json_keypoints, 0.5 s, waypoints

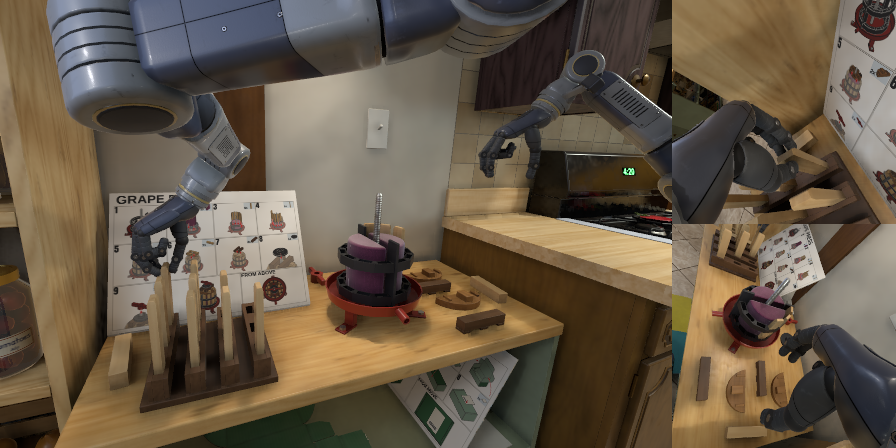R 387 -209 343, 0 0 -100, 50 87 0, 69, tips 15 4 124, 24 89 126, 6 88 125, -10 40 66, -21 39 59. L 500 495 157, 0 0 -100, -3 -100 0, 9, tips 15 -33 124, 24 -57 126, 7 -58 125, -10 -40 66, -22 -39 59. Base. Camera -131 421 383, 90 -38 -23, -38 -92 4
{"right": {"points": [387.1, -208.9, 462.8, 365.2, -248.0, 342.9, 409.5, -170.4, 342.8], "thumb": [14.7, 4.4, 124.2], "index": [23.9, 88.9, 125.6], "middle": [6.2, 88.4, 125.2], "ring": [-9.8, 39.9, 66.0], "little": [-21.0, 39.5, 59.5]}, "left": {"points": [499.6, 495.4, 277.2, 499.2, 480.8, 157.2, 500.0, 509.9, 157.2], "thumb": [15.1, -33.2, 124.4], "index": [23.7, -57.0, 125.5], "middle": [6.6, -57.5, 125.2], "ring": [-10.1, -40.1, 65.8], "little": [-21.7, -39.0, 59.2]}, "base": [0.0, 0.0, 0.000]}

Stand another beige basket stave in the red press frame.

{"right": {"points": [387.2, -208.6, 462.9, 365.3, -247.7, 342.9, 409.6, -170.2, 342.8], "thumb": [14.6, 4.4, 124.3], "index": [23.9, 89.4, 125.6], "middle": [6.1, 88.6, 125.2], "ring": [-9.9, 40.0, 65.7], "little": [-20.7, 39.5, 59.5]}, "left": {"points": [500.2, 495.3, 314.4, 499.8, 485.2, 194.4, 500.4, 505.2, 194.4], "thumb": [17.1, -53.3, 116.9], "index": [21.6, -48.8, 122.2], "middle": [5.5, -50.4, 121.3], "ring": [-10.1, -40.2, 60.0], "little": [-21.1, -40.0, 54.7]}, "base": [0.0, 0.2, 0.000]}
